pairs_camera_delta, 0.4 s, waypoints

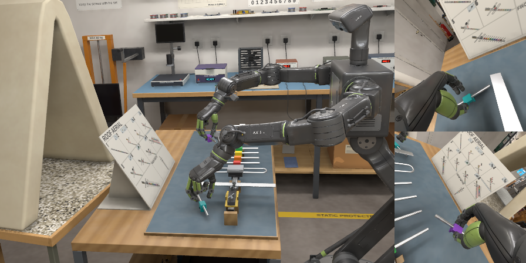R 48 14 1773, 5 95 31, -92 17 -35, 14, tips 15 32 124, 23 61 125, 7 61 125, -10 41 58, -21 40 53. L 16 209 1351, 6 95 32, 97 -13 20, 28, tips 15 -25 125, 24 -69 125, 7 -68 125, -10 -41 66, -22 -39 59. Base. Camera 683, -5 -95 -31

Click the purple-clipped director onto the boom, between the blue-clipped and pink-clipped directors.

R: position x=+77 y=-20 z=+45 rotation rx=-2.1 ry=-29.8 rz=-10.1 grip=-14 thumb thumb_x=+3 thumb_y=+24 thumb_z=-9 index index_x=-2 index_y=-12 index_z=-5 middle middle_x=-2 middle_y=-12 middle_z=-5 ring ring_x=-1 ring_y=+2 ring_z=-2 little little_x=+0 little_y=+1 little_z=-2 | L: position x=+0 y=+1 z=-1 grip=+1 thumb thumb_x=+0 thumb_y=+0 thumb_z=+0 index index_x=+0 index_y=+0 index_z=+0 middle middle_x=+0 middle_y=+0 middle_z=+0 ring ring_x=+0 ring_y=+0 ring_z=-1 little little_x=+0 little_y=+0 little_z=+0 | base forward=+0 left=+0 turn_left=+0.0
